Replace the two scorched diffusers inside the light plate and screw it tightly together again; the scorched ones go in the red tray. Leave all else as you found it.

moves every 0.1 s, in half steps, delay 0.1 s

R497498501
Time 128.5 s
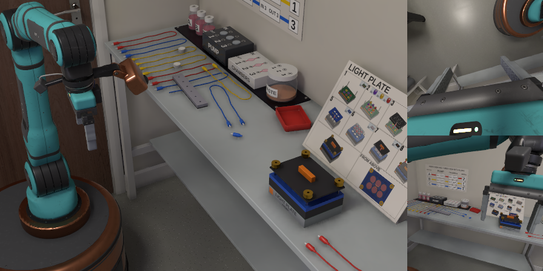C534 R425698554500600500463500593110

E497509
E489532
E477565
E465599
E455626
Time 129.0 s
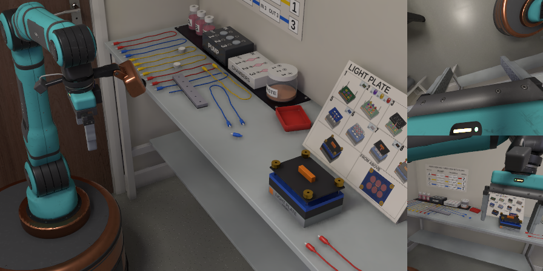C534 R426698554500600500463500593110

E450640
E451639
E456624
E466595
E479559
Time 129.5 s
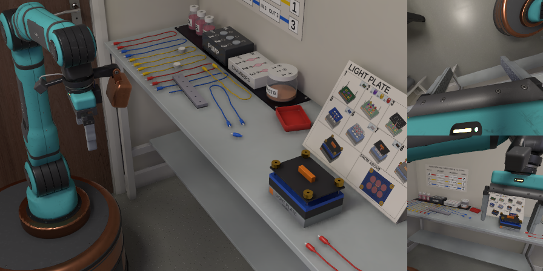C534 R426698554500600500463500593110

hold
hold
hold
hold
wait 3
B501494500
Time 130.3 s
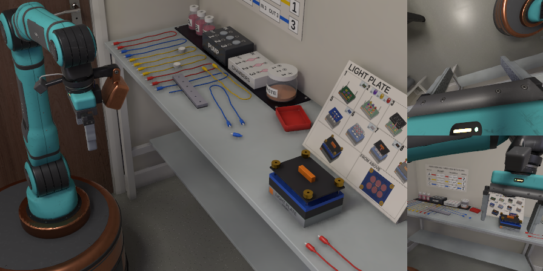C534 R426698554500600500463500593110

B504485500
B507473500
B509462500
B511453500
B513445500
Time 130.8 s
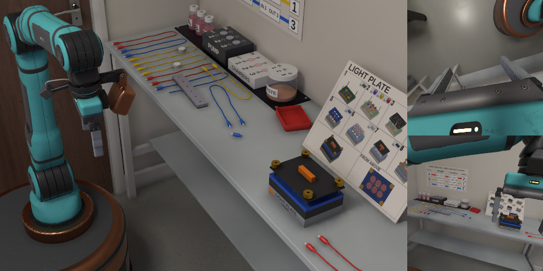C534 R431698546500600500463500593110

B514439500
B515435500
B516433500
B516433500
B516434500
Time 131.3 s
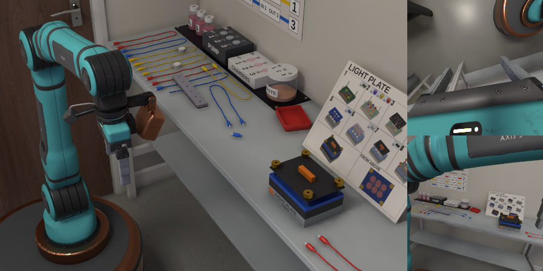C534 R448698522500600500463500593110

B515438500
B513444500
B511452501
B509462501
B507472500
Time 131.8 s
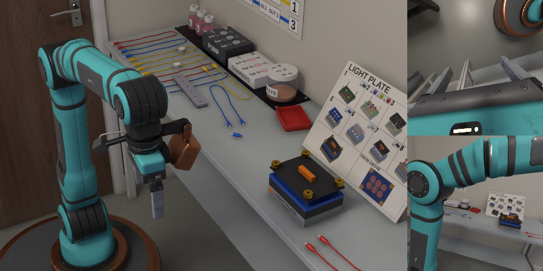C534 R468698493500600500463500593110

B504483499
hold
hold
hold
hold
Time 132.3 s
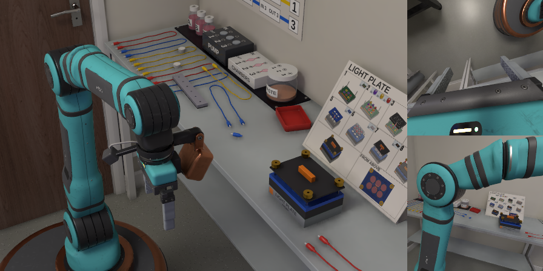C534 R473698487500600500463500593110

R515506512500518500460
R532514528500540500460
R556524550500568500460
R574534562500588500460
R584538570500600500472
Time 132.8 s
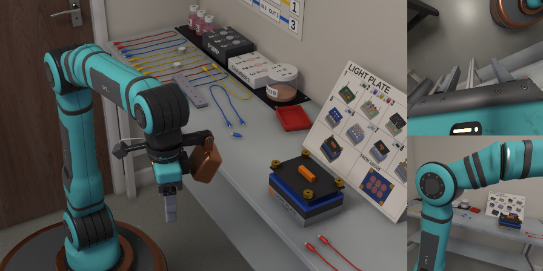C534 R478701491500600500485500599064

R586540572500602498500
R585540571500602498500
R586538572499602498500
R588540571499604498500
R588540571499606498500
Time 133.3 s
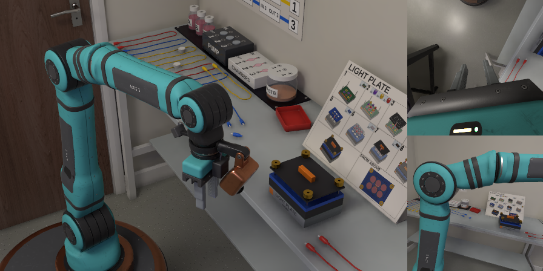C534 R499710507499600500561500579036

R588540573500606497500
R588540573501606498500
R589540572501606498500
R590542572500608498500
R590540573500608498500
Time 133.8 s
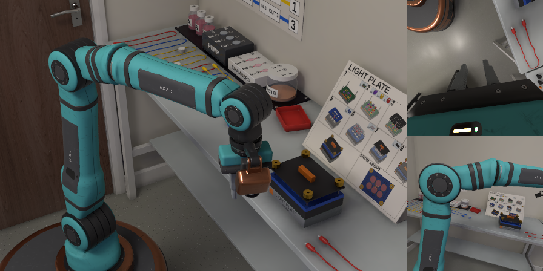C534 R520720523500600500600500506036

R587538573500608500500
R588540572502606499500
R589540570502606499500
R587540570500606497500
R586540569500608500500
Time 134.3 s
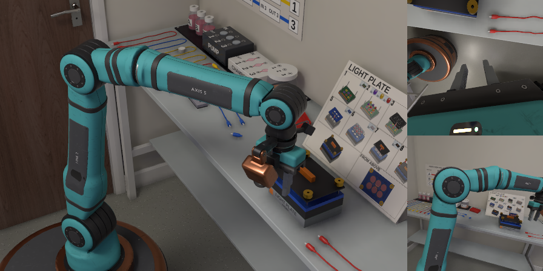C534 R541730540500600500569500428036

R584544569501608498500
R575546562501602498500
R553544544500580498500
R530532526500554500500
R510516510502526500500
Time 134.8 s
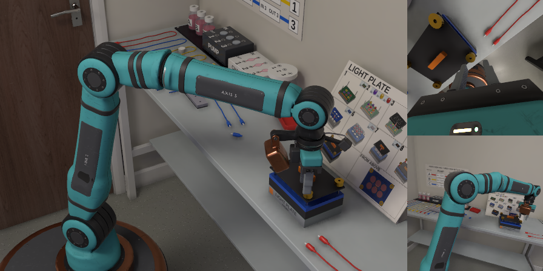C534 R559740554500600499501499400036

R500504504
hold
R496496501500500498500
hold
hold
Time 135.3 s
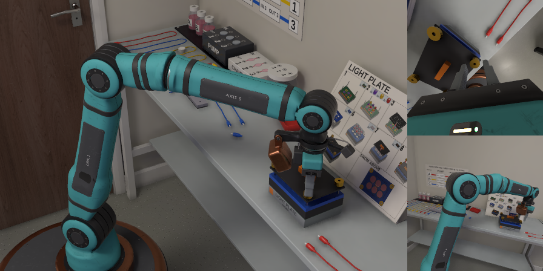C534 R561744556500600500484500401036

R498506502
R498514502
R498526502
R498528500
R498520500
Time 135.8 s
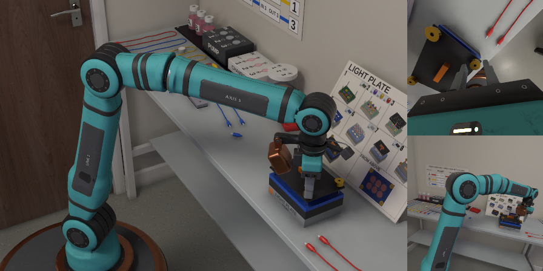C534 R561746556500600500484500401036

hold
hold
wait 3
R496494503
hold
hold
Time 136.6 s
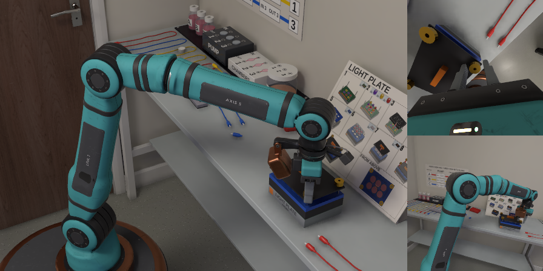C534 R561749556500600500484500401036

hold
R496496501500486500464
R496496501500468500500
R496496501500432500500
R498496500500402500500
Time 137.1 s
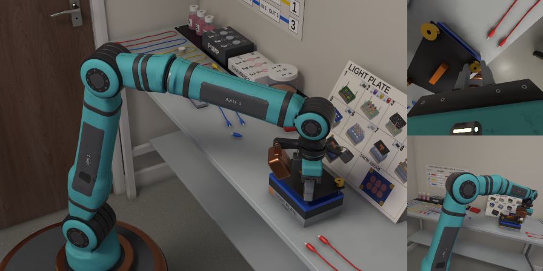C534 R561749556500600500492500400024

R498496502500382500500
R498496502500376500500
R497498501500374500500
R497498501500374500500
R497498500500374500500
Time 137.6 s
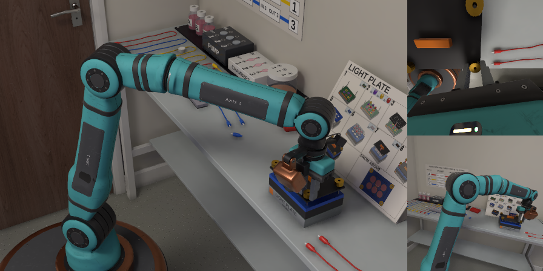C534 R561749556500600500572500431023

R497498502500376500500
R496498501500376500500
R496498501500376500500
R496498502500374500500
R498498501500374500500
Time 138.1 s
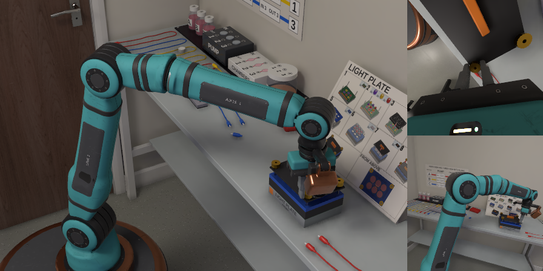C534 R561749556500600500597500525023

R497498501500374500500
R497498500500376500500
R496498501500376500500
R497498502500374500500
R496498501500374500500
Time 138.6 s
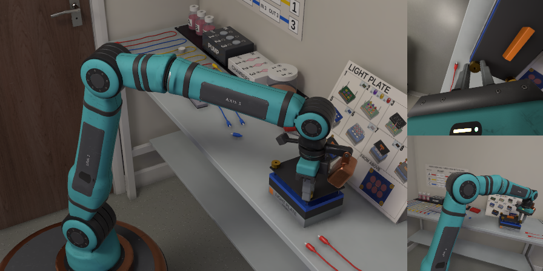C534 R561749556500600500531500595023

R496498500500374500500
R496498502500376500500
R498498501500376500500
R497498501500376500500
R497498500500374500500
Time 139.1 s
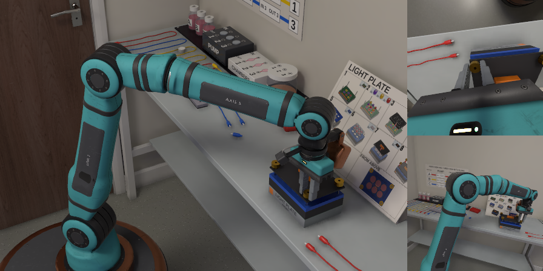C534 R561749556500600500436500577023

R496498501500374500500
R496498502500374500500
R496498501500376500500
R496498500500376500500
R498498502500376500500
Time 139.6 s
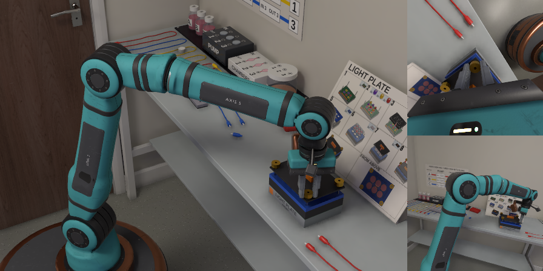C534 R561749556500600500401500486023

R497498501500374500500
R497498501500394500500
R497498500500438500500
R497498500500476500500
hold
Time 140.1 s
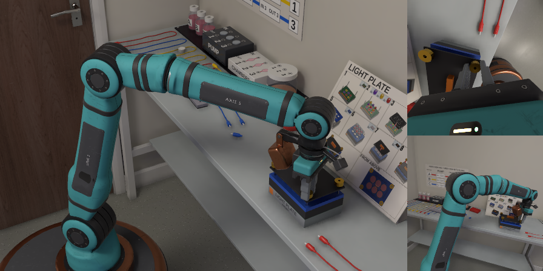C534 R561749556500600500446500416023

hold
hold
R497498502500516500510
R497498502500534500500
R498498501500570500500
R498498501500600500500
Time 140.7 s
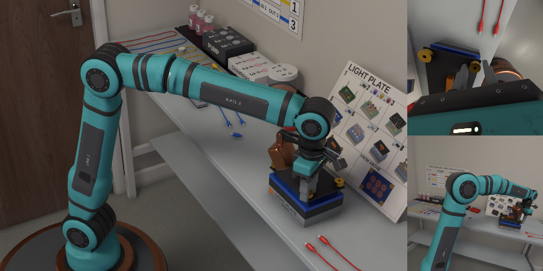C534 R561749556500600500441500420033

R499498501500620500500
R496496502500626500500
R497496501500626500500
R498496501500626498500
R498498500500626498500
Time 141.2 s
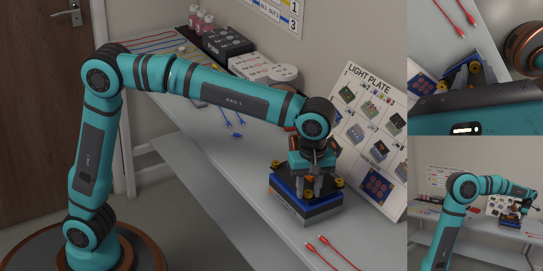C534 R561749556499600500400499497033

R496496501500626500500
R496496501500626500500
R498496501500626500500
R499498501499626499500
R497498501498626499500
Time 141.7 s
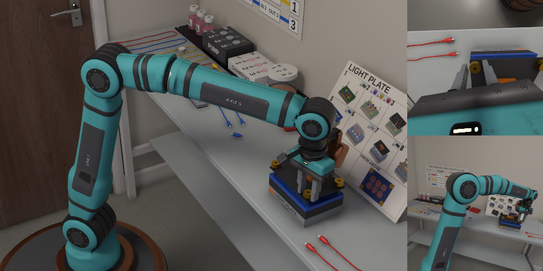C534 R561749556500600500445499583033

R497498501500626500500
R496496501500626500500
R498496502500626500500
R497496503498626500500
R498496501500626500500
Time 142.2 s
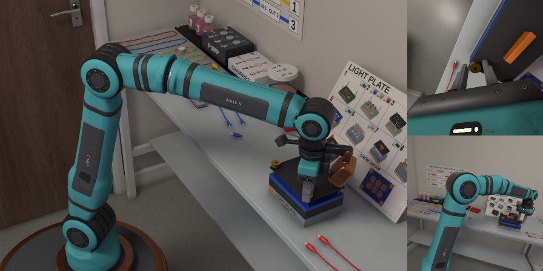C534 R561749556500600500542500591033

R497498500500626500500
R497498500500626500500
R497498501497626501500
R497496501498626499500
R498496502500626500500
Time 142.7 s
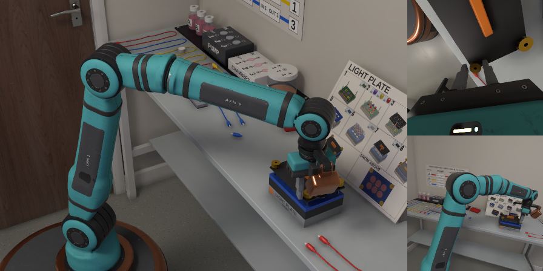C534 R561749556500600500599500511033

R498496502500626500500
R498496501500626500500
R498498501500626500500
R498498501500626500500
R499498502500598500500
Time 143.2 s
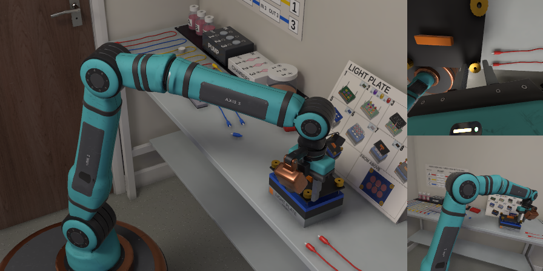C534 R561749556500600500562500421033

R497496501500554500500
R496496501500518500500
hold
hold
R498498502500496500466
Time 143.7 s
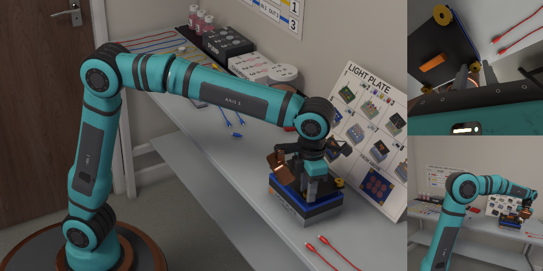C534 R561749556500600500522500402033

R498496502500484500500
R498496502500466500500
R498496501500430500500
R497496501500400500500
R499496502500380500500
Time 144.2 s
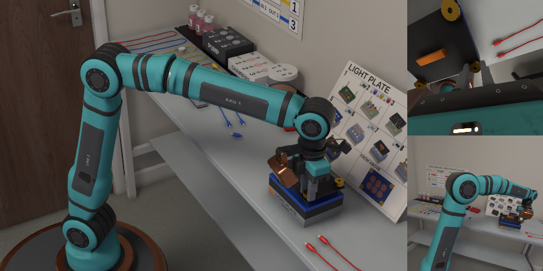C534 R561749556500600500542500409023

R499496502500374500500
R499496501500374500500
R498496501500374500500
R499496503500374500500
R498496502500374500500
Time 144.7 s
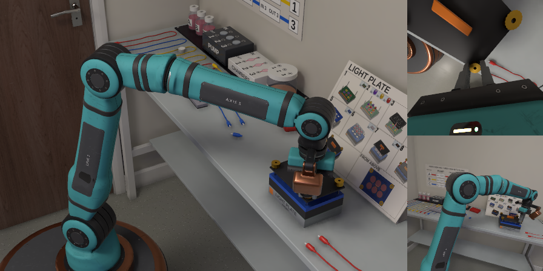C534 R561749556500600500599500485023

R498496502500374500500
R497496503502374501500
R496496503502374501500
R498496503500374500500
R497496503500374500500
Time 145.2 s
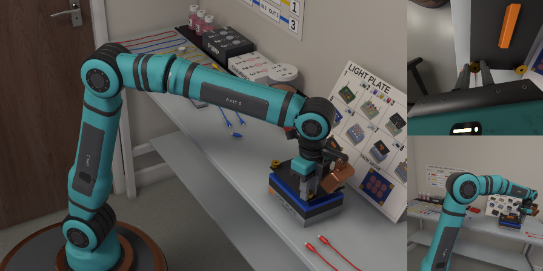C534 R561749556500600500564500576023

R496498502500374500500
R496498501500374500500
R496498502500374500500
R498498502500374500500
R497498501500374500500
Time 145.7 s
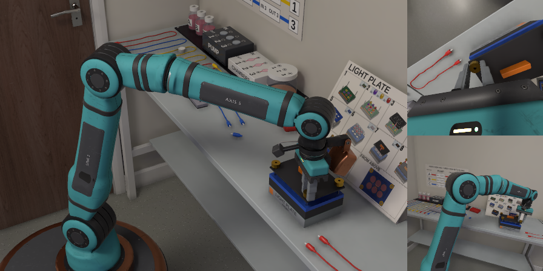C534 R561749556500600500469500595023

R497498501500372500500
R497498500500372500500
R498498501500374500500
R498498501500374500500
R498498500500374500500
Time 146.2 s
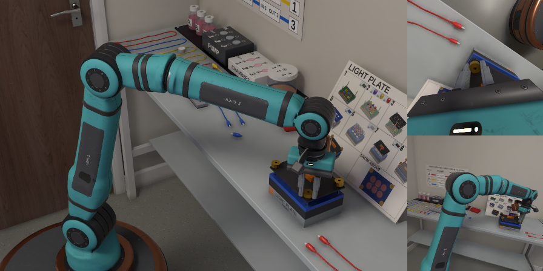C534 R561749556500600500403500523023

R498498500500374500500
R500498500500374500500
R500498500498374499500
R500498500498402499500
R500498500499446499500
